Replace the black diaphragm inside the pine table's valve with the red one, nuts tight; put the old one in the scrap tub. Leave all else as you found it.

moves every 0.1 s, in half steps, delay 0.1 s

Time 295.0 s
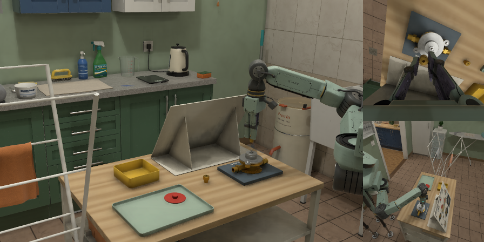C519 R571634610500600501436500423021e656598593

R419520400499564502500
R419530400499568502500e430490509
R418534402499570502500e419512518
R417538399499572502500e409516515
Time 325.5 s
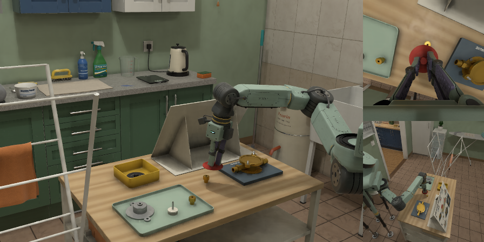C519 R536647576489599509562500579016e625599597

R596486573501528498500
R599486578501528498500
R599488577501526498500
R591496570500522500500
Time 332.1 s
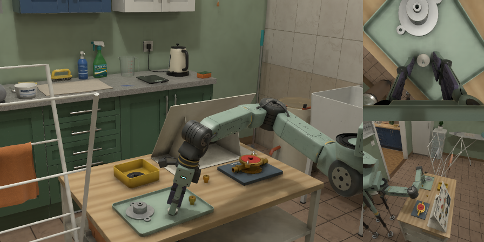C519 R499665526474597502511500599044e581608585

hold
hold
R500500500502500501484
hold
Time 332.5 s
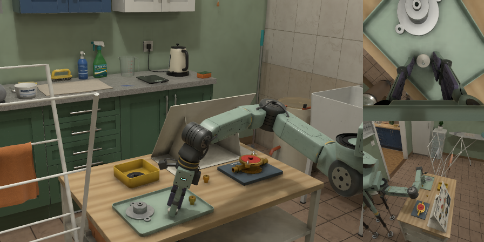C519 R499666526474597503511500599044e581608586

R500500500500500500500
hold
hold
hold
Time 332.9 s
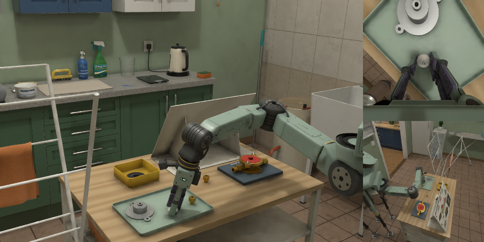C519 R499666526474597503511500599031e581608585

R500492500
R500480500500500500496
R506462506500504500500
R517450518500512500500
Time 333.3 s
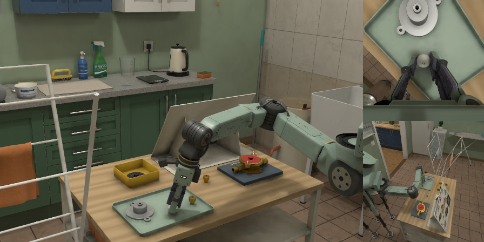C519 R500662526474597503512500599031e582606585

R538448540499518497500
R561458564499522497500
R575470581499524497500e590490540
R581480587499526496500e595498537
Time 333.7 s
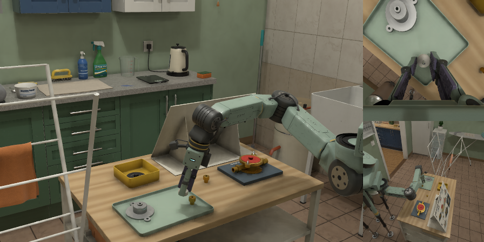C519 R509653536475597506525501597031e591602589

R583484588499528496500
R583484588501530498500
R582484590501530498500
R583484592501530498500
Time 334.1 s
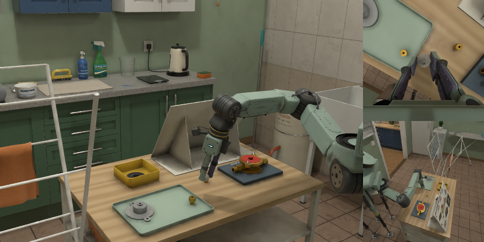C519 R527650555478597511544500590031e613601596

R585484589501530498500
R583484588501532498500
R583484588501532498500e597508494
R584484591501530498500
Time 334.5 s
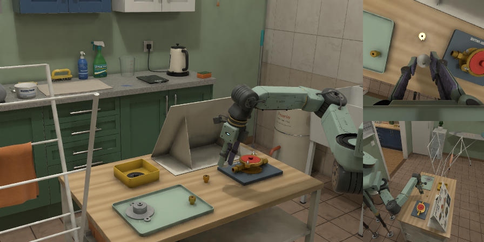C519 R545646575481597515564500577031e637601597

R582484590503528499500
R584482591502528501500
R580488585502526501500
R570502575502522501500
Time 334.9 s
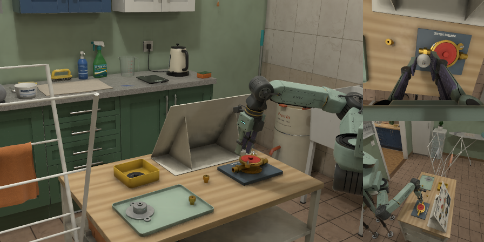C519 R563642594484597519578500562031e658603594

R551518557502518501500
R529532533502510501500
R511534512503504499500
R501524503
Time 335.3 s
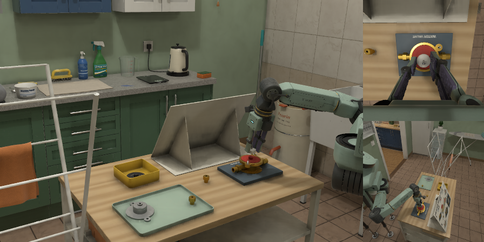C519 R572647604486597522585500553031e669607590

R500514500
hold
hold
hold
R498502499
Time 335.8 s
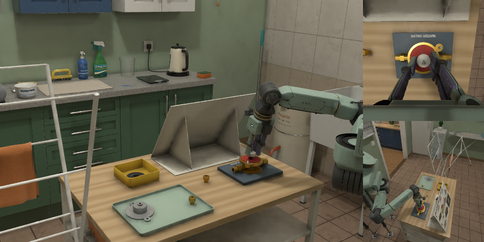C519 R572649604486596523585499553031e669608590

R497504501
R497508501
R500510500
R500510500
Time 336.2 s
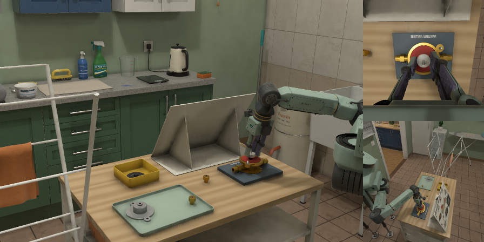C519 R572651604486596523585499553031e669608591

R500510500
R500512500
R500510500
hold
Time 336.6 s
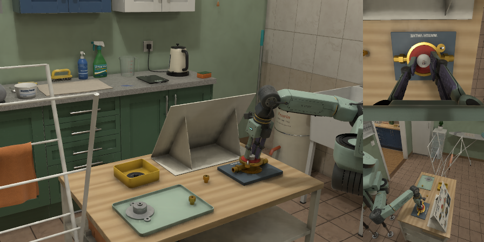C519 R572653604486596523585499553031e669609591

hold
hold
R500500500500500500522
hold
hold
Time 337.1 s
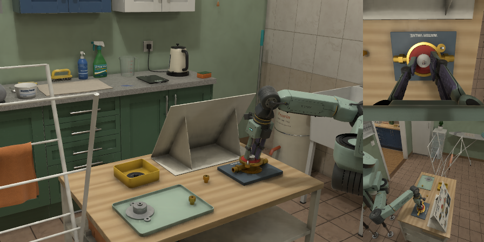C519 R572653604486596523585499553031e669610591

hold
hold
hold
R500494500
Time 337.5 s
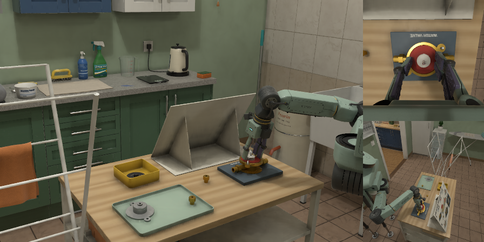C519 R572653604486596523585499553053e669610591

R500480500
R500466500
R500452500
R492442493499496502500e489482501
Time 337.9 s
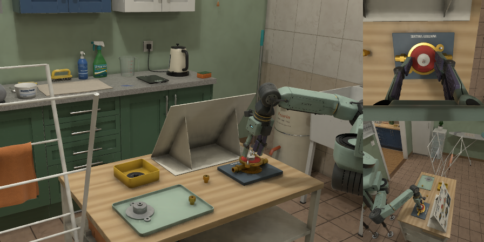C519 R572649604486596523585499553053e669608591

R479434481501490504500
R459444465504484508500
R432468444506480508500
R415494430505478510500
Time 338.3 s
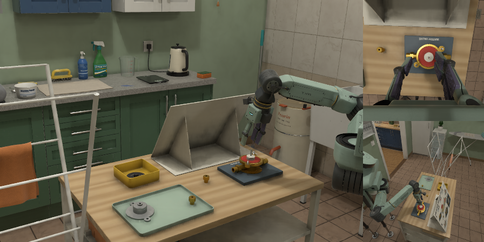C519 R567636600482596523581502559053e665603591

R407508425507478511500
R407512425509476511500
R406512421508474513500
R406510421508474513500
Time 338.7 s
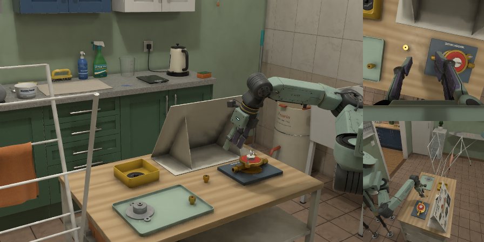C519 R548637585471593524570503572053e650600595

R404512420509474511500
R405512425508474509500e404496504
R405512425506474506500e399500501
R403510422504474506500
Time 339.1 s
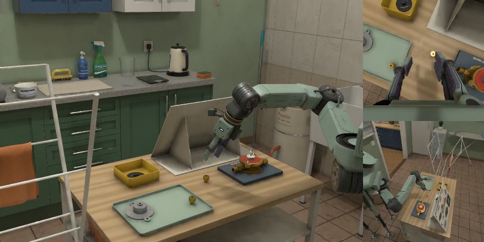C519 R528639568460589523554503584053e630598597

R401510422503474505500
R403510424503474503500
R403512424501474503500
R403512424501474503500
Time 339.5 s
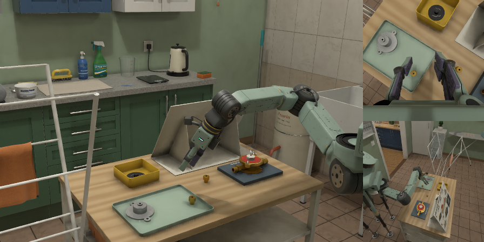C519 R507641551454587517537501593053e607597593

R403510424501476503500
R406514427501478503500
R409522430499480502500
R424536444499482502500
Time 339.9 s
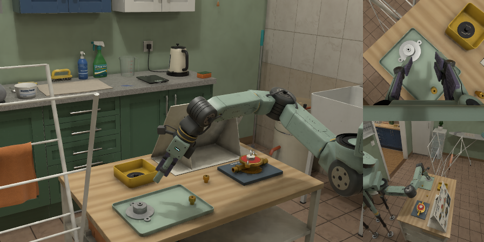C519 R486644534451587510520500598053e586599585

R451550463501484503500
R476552484501490504500
R491540495
R497524501
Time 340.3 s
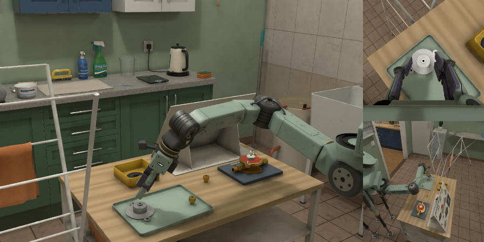C519 R475653525450586505509500600053e575604580

hold
hold
hold
R500516500
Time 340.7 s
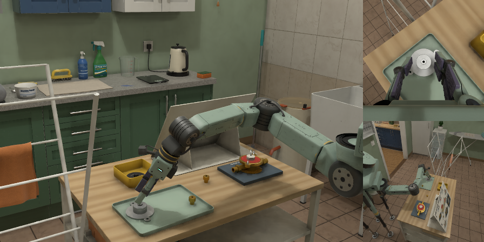C519 R474656525449586504509501600053e575606580

R501532503
R501536503
R499528502502500501500
R500520500
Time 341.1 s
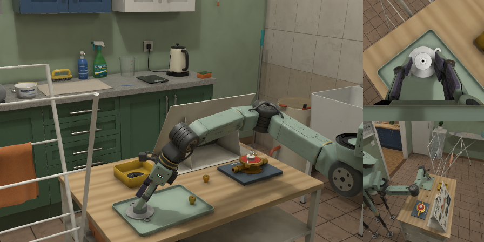C519 R474662526449586504509500600053e575608581

R501512498
R500506500
R500502500
hold
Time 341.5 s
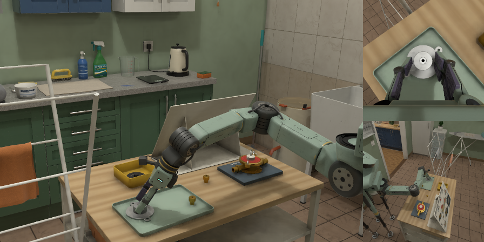C519 R474664526449586505509500600053e575609581

hold
R500500500500500500460
R500500500500500500460
R500500500500500500460
R500500500500500500460
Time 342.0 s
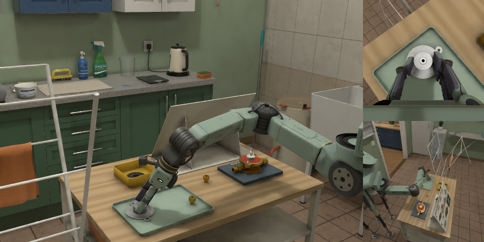C519 R474664526449586505509500600043e575609581

R500500500500500500490
R500500500500500500490
R500500500500500500490
hold
